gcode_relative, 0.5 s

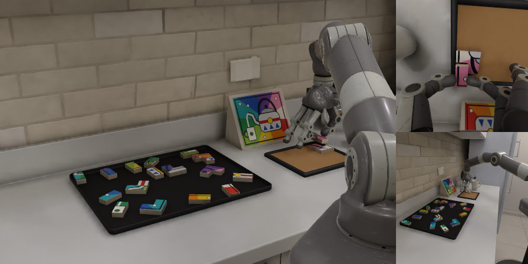R 427 -656 43, 0 1 -100, 42 91 0, 19, tips 0 -23 158, 30 109 168, 0 19 160, -30 109 168. Base. Camera -93 733 562, 55 -76 -33, -81 -58 -1

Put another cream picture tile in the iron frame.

G91 G1 X-0.9 Y-1.9 Z-1.5 A-0.2 B0.0 C-0.4 S3.9
